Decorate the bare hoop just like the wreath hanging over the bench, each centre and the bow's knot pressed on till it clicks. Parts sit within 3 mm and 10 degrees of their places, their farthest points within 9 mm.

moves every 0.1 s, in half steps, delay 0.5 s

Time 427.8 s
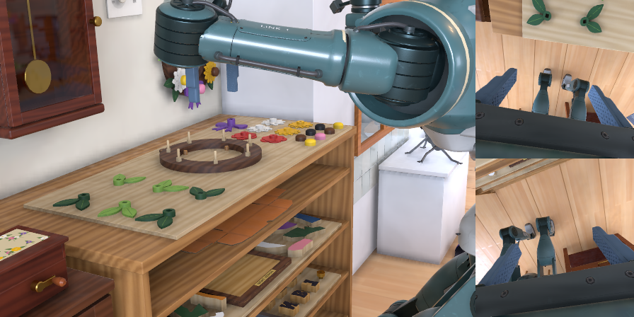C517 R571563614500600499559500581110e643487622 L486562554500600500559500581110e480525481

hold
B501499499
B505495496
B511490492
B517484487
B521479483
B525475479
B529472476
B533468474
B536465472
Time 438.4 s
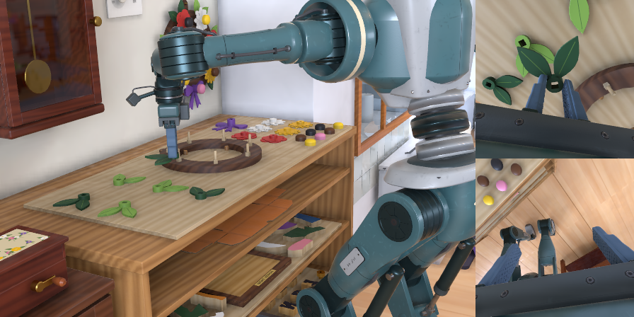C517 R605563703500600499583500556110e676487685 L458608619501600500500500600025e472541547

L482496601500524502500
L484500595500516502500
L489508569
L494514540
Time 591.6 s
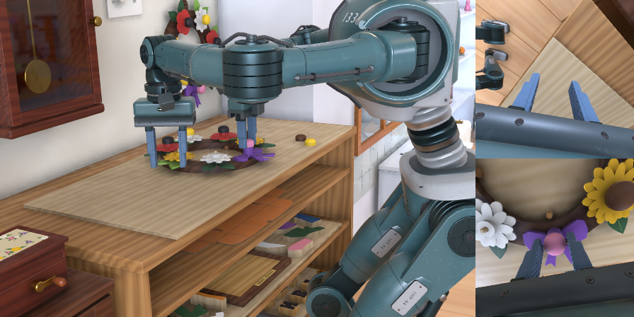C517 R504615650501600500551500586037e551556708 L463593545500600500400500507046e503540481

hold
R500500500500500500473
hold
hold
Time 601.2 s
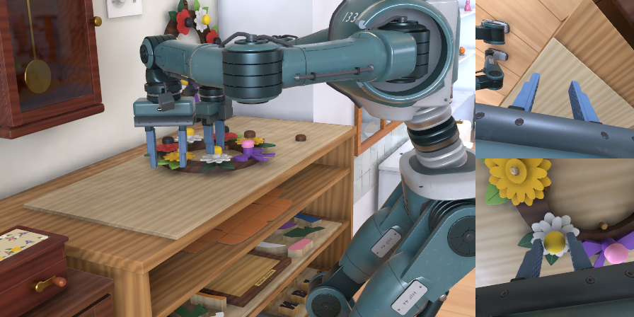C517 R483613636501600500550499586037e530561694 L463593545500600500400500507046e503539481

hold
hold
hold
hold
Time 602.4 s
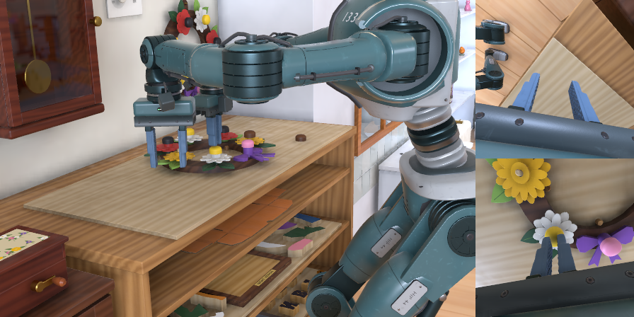C517 R483609636501600500551499586010e529559694 L463593545500600500400500507046e503539481

R500534500
hold
hold
R502516502
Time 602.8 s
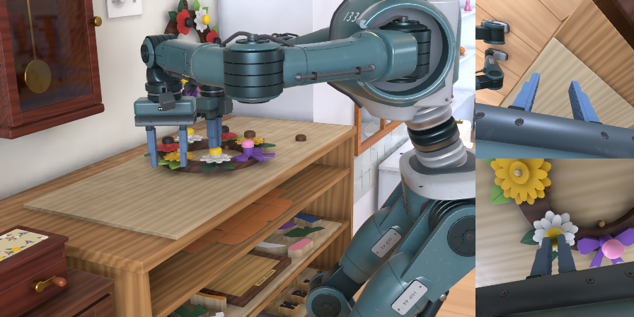C517 R483611636500600500551500586010e530560694 L464593544500600500400500507046e503539481

R506498506
R523476525
R544462548500500500536
R561470565
R569492575
R573506579
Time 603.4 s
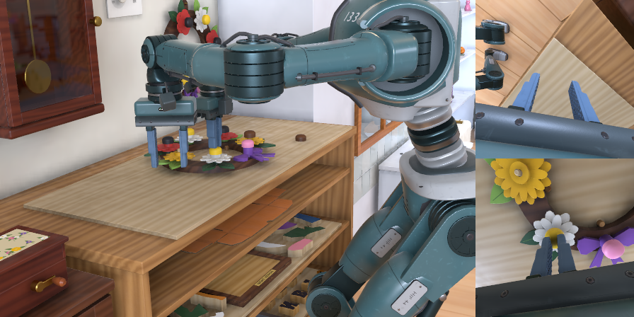C517 R483611636500600500551500586010e530560694 L464593544500600500400500507046e503540481

R573510579
R573512579
R571512579
R572510581
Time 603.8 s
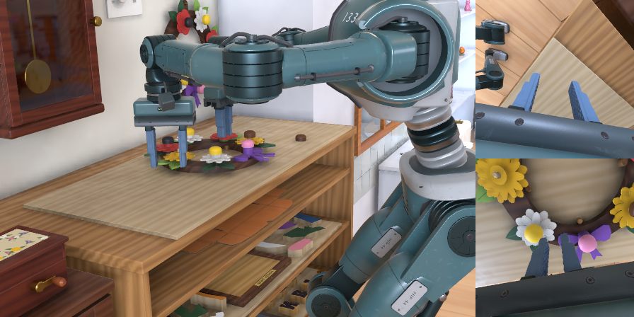C517 R491605644500600500551500586024e539556702 L463593544500600500400500507046e503539481

R574510581
R573512579
R573512579
R574512581e595446478
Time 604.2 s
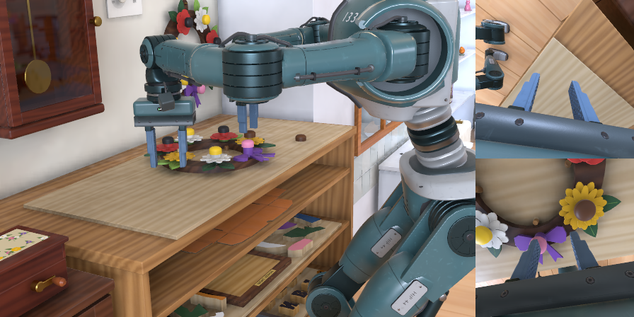C517 R507607661500600500551500586046e562550713 L463593545500600500400500507046e503539481

R572514581
R567520577
R563528569
R542534546
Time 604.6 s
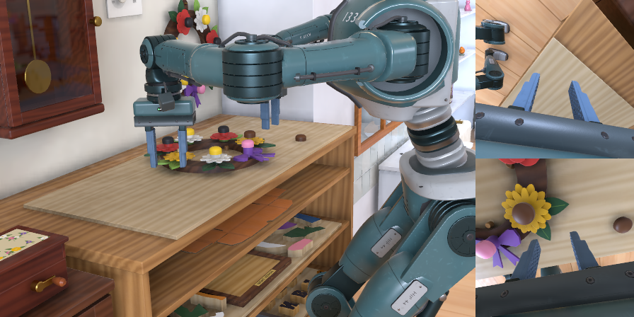C517 R522609678500600500551500586046e586538715 L463593545500600500400500507046e503539481

R521534523
R506522508
hold
R500500500
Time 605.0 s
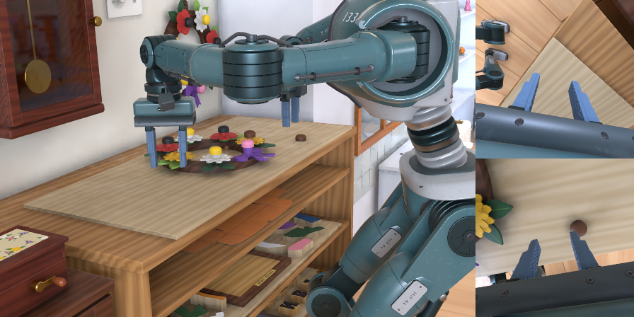C517 R538612695501600500551500586046e605526709 L463593545500600500400500507046e503539481

hold
R500502500
R500516500
R500532500
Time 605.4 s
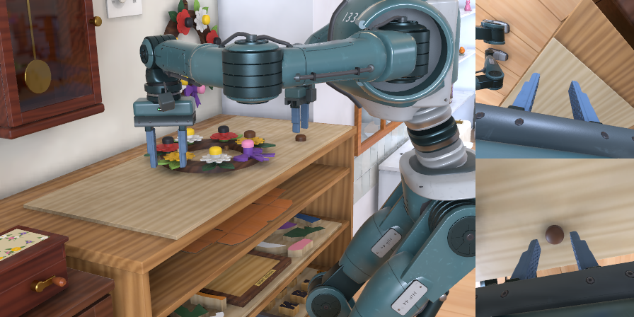C517 R544619702501600500551500586046e607524708 L463593545500600500400500507046e503539481

R500534498
R500526498
R500514500
hold
hold
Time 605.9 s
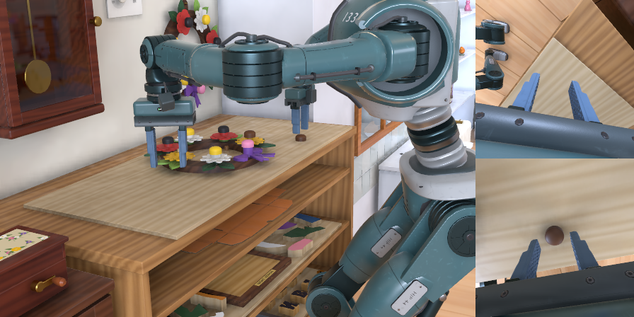C517 R544620702501600500551499586046e606524708 L463593544500600500400500507046e503539481

R500498500500500500460
R500498500500500500460
R500500500500500500460
R500500500500500500463
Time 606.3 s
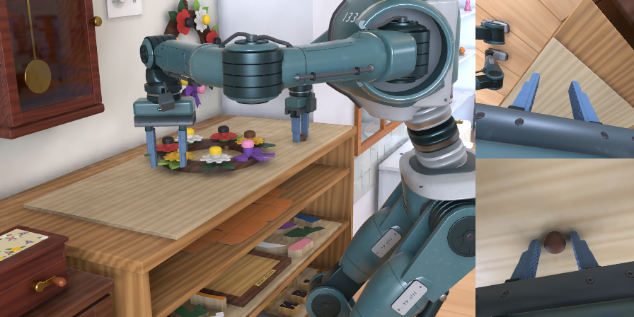C517 R544625702501600500551499586046e604526710 L463593545500600500400500507046e503539481

hold
hold
hold
hold
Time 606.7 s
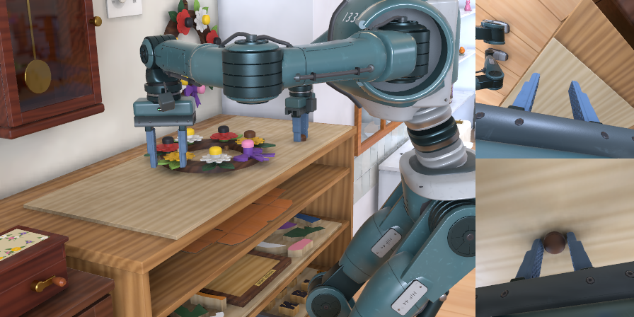C517 R544625702501600500551499586033e604526709 L463593545500600500400500507046e503539481

R500482500
R498458498e522494491
R486432489e526496491
R467418477
R444432460
R424456445
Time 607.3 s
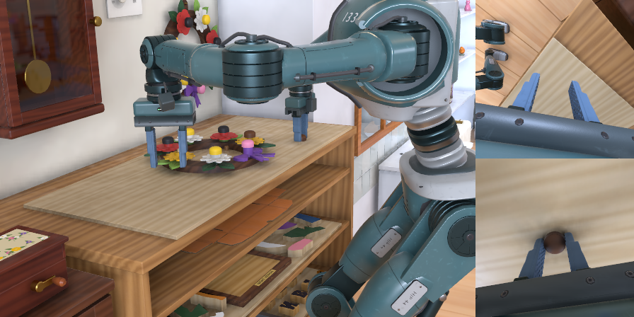C517 R544625702501600500551499586031e604526709 L463593545500600500400500507046e503539481

R411480438
R407494436
R407500436
R407502436
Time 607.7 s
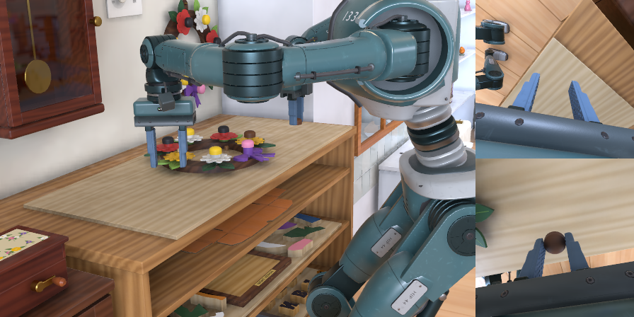C517 R539610699501600500551499586031e607525708 L463593545500600500400500507046e503539481

R409502436
R409500436
R407500436
R407500436
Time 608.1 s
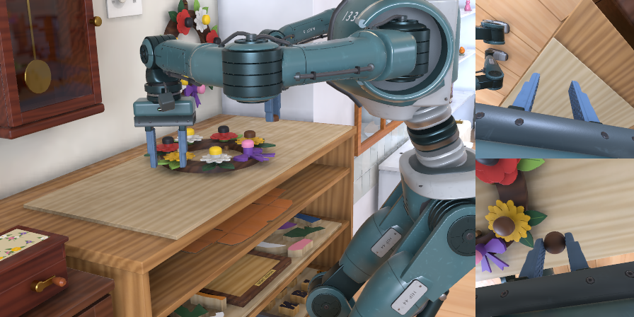C517 R520607685501600500551499586031e590535714 L463593545500600500400500507046e503539481

R407500436
R409500436
R409500436e404516444
R409500436e407508438
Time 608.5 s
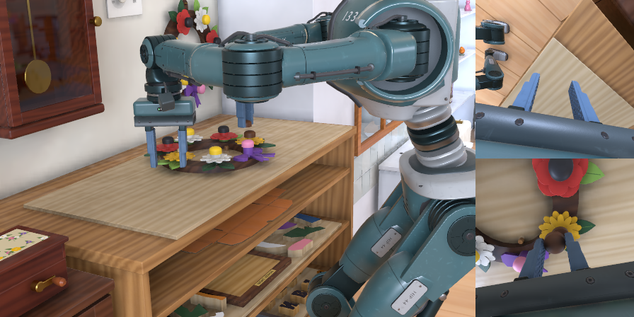C517 R501607672501600500551499586031e566548714 L463593545500600500400500507046e503539481

R409502438
R415506442
R436514457
R461518474
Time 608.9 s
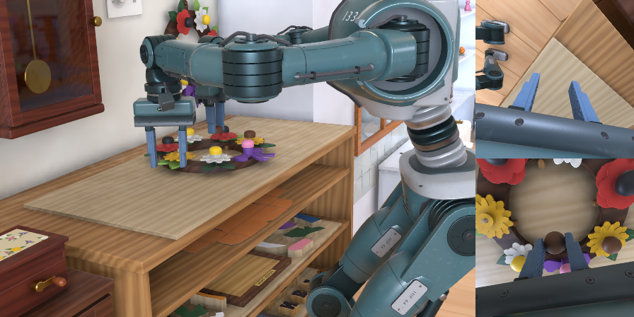C517 R481607658502600500551499586031e543556704 L463593545500600500400500507046e503539481

R484514489
hold
hold
R500500502
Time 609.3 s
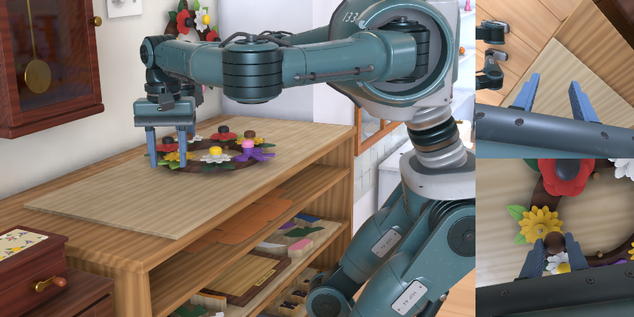C517 R463608645502600500551499586031e525558690 L463593544500600500400500507046e503539481

hold
R500506500
R500512500
R500520500
R500522500
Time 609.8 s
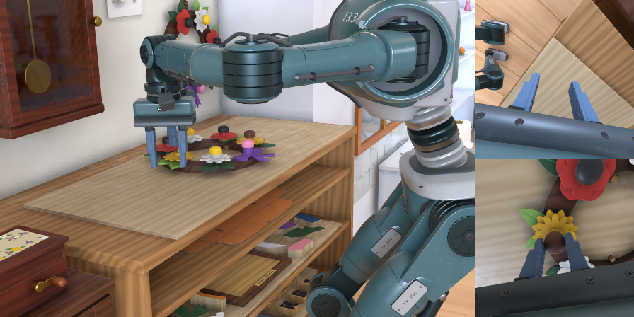C517 R459610643501600500551499586031e521559686 L463593545500600500400500507046e503539481

R500516500
hold
hold
R500500500500500500510
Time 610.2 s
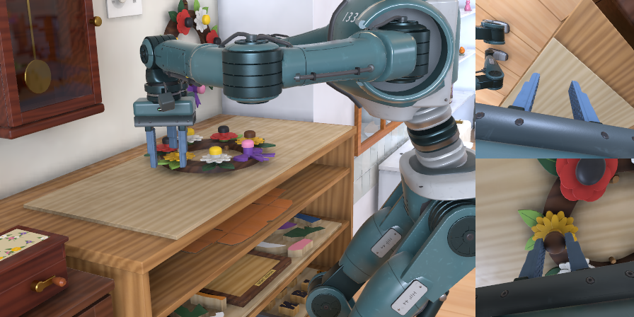C517 R459612643501600500551499586031e521559686 L463593545500600500400500507046e503539481

R500500500500500500506
hold
hold
R500498500
R500490500
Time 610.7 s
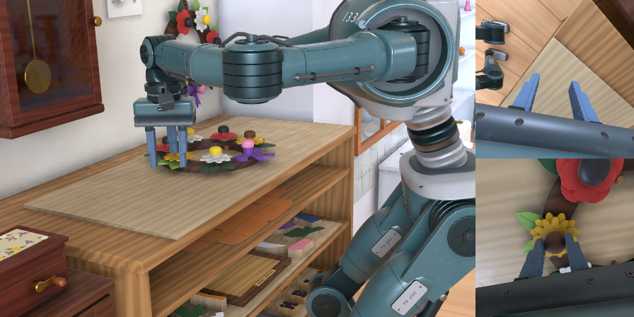C517 R459615643501600500551499586031e521560685 L463593545500600500400500507046e503539481

R500482500
R500476500
R500478500
R498486500
hold
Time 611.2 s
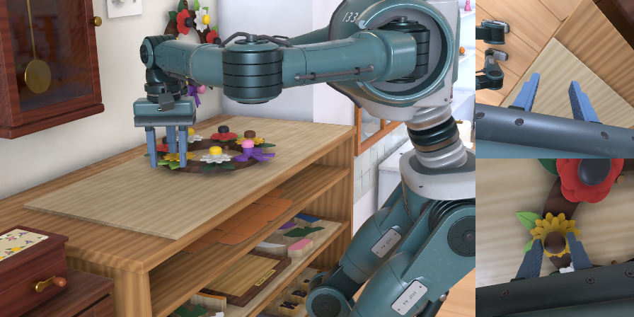C517 R459615643501600500551499586037e521560685 L463593545500600500400500507046e503539481

R500500500
R500500500500500500473
hold
hold
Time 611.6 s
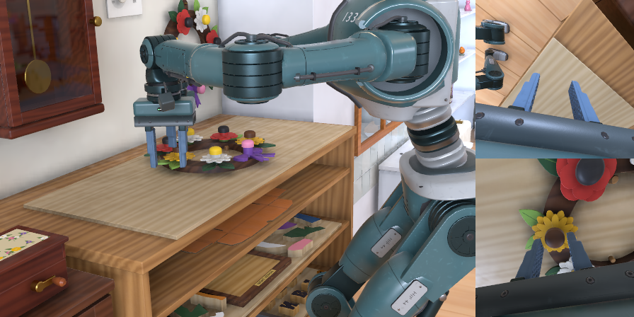C517 R459610643501600500551499586037e521559686 L463593545500600500400500507046e503539481

hold
hold
hold
R502502500
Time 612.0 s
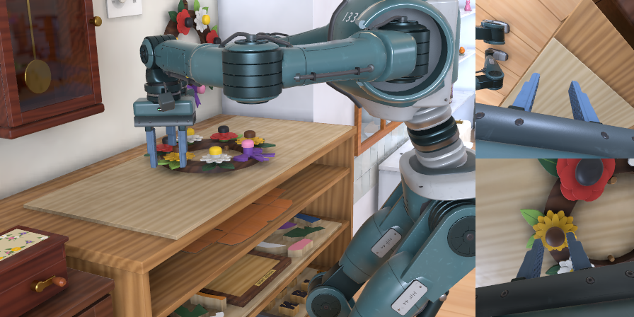C517 R459610643501600500551499586031e521558686 L463593545500600500400500507046e503539481

R502508500
R500516500
R498520500
R500522500
R500528502
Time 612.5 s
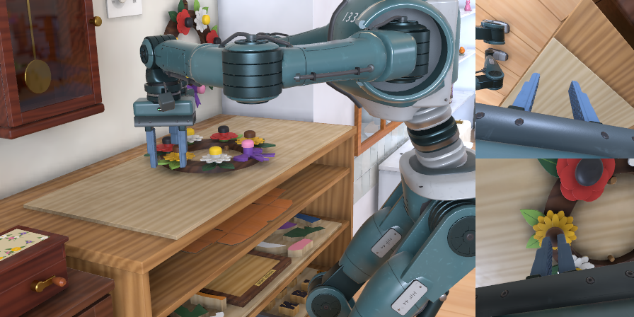C517 R459610643501600500551499586010e521558686 L463593545500600500400500507046e503539481

R500534502
hold
hold
hold
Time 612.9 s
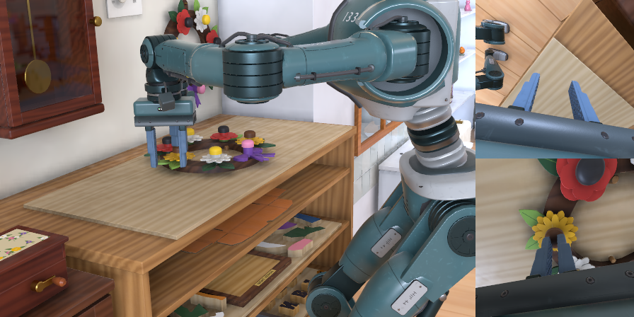C517 R459611643501600500551499586010e521559686 L463593544500600500400500507046e503539481

R500516502
R504496504
R520462511
R541432522500500500540
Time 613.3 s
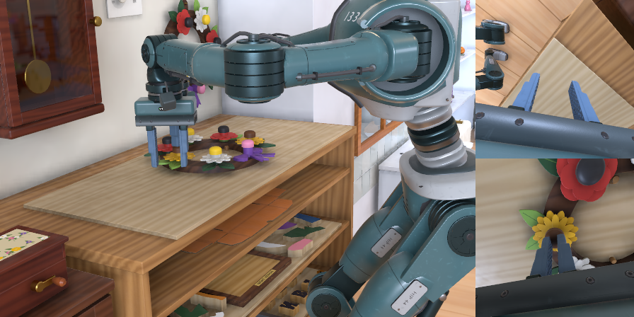C517 R459611643500600500551500586010e521559686 L464593544500600500400500507046e503539481

R563434533500500500540
R580458543500500500540
R592476548500500500540
R596484550500500500538
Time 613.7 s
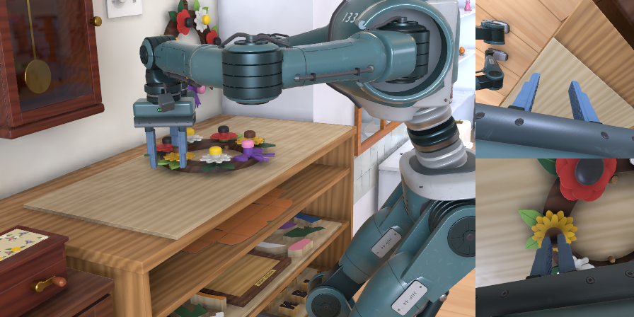C517 R460610643501600500551499586010e521559686 L463594544500600500400500507046e503540481

R596490550
R596490550
R596490550
R596490550
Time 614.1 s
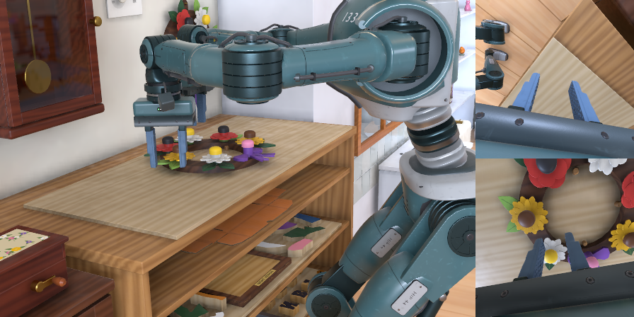C517 R474598651500600500551500586037e530554696 L463593545500600500400500507046e503539481

R596490550
R594490550
R594490550
R594490550
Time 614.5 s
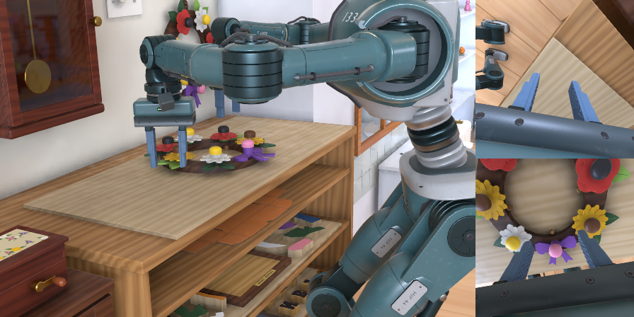C517 R495595662500600500551500586070e549551708 L463593545500600500400500507046e503539481

R594490550
R596490550e633446464
R596490550e630454450
R590490546
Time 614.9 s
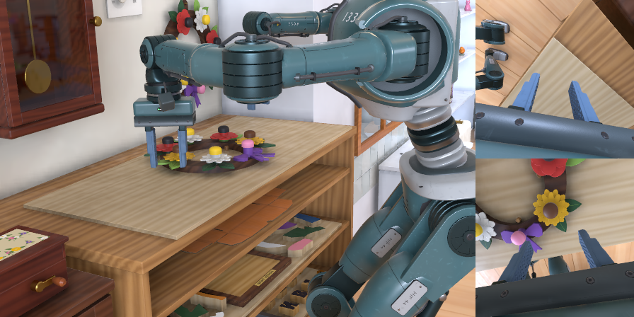C517 R515593672500600500551500586070e573543715 L463593545500600500400500507046e503539481

R570492537
R547496524
R523498513
hold
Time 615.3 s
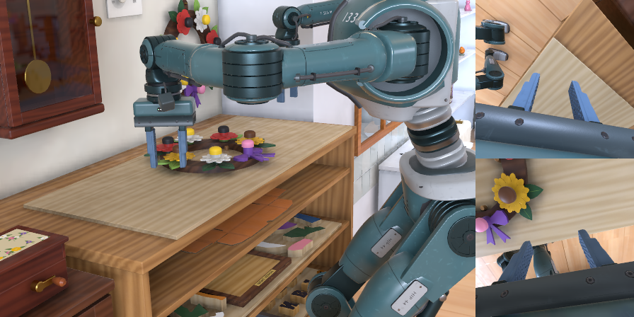C517 R535591683500600500551500586070e602530711 L463593545500600500400500507046e503540481

hold
hold
R500500500
hold
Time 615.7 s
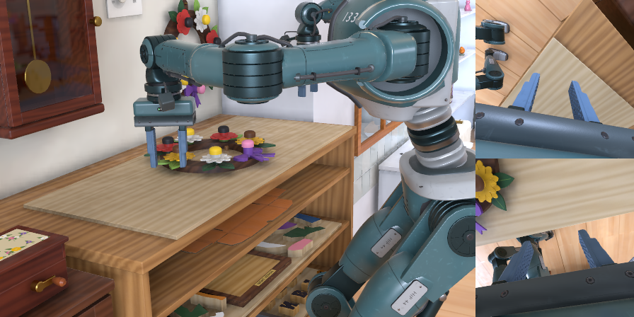C517 R548589690500600500551500586070e621524700 L463593544500600500400500507046e503539481

hold
hold
hold
hold
